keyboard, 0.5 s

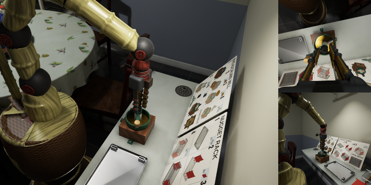R 29 654 657, 0 100 0, 54 0 84, 35. Base. Camera 1682, 3 66 75, 100 -5 0

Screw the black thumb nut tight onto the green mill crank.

> a1 s1 q59
